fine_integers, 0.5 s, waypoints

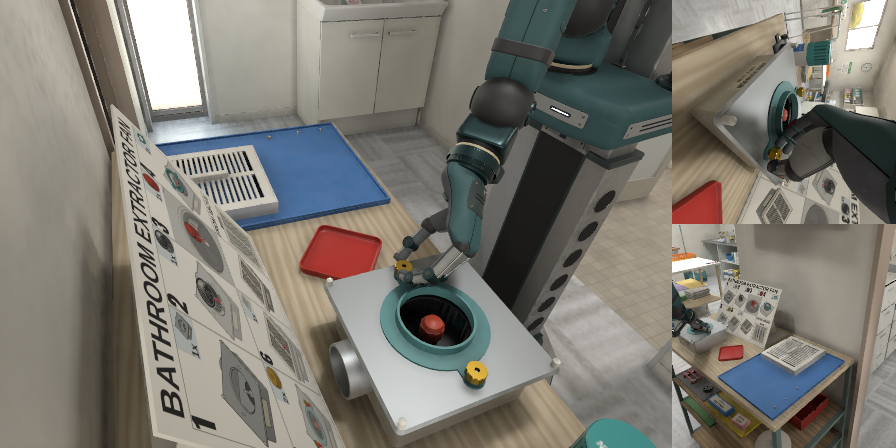R 554 243 103, 62 -25 -74, 31 95 -6, 21, tips 15 29 125, 21 65 125, 4 65 126. Base. Camera 837 544 496, -38 -67 -64, -89 45 5
55356,24269,10258,3576,23931,-2182,2082,1494,2891,12490,2127,6466,12543,430,6480,12553,0,0,0

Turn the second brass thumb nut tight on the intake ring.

55501,24227,10265,5344,24972,-2021,20,1630,4336,12091,2042,5627,12334,432,5915,12391,0,0,0
